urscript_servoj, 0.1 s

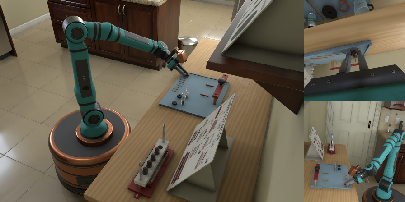R joints -64 -6 123 -66 41 92, 449 496 29, 77 23 -59, -29 96 0, 21. Base. Camera 1278 -783 948, -52 60 -61, 75 66 1
servoj([-1.1181, -0.1014, 2.1537, -1.1479, 0.7082, 1.6016])
rq_move(207)
set_base([0.000, 0.000, 0.0000])

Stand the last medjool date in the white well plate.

servoj([-1.1186, -0.1078, 2.1469, -1.1335, 0.7137, 1.5832])
rq_move(213)
set_base([0.000, 0.000, 0.0002])
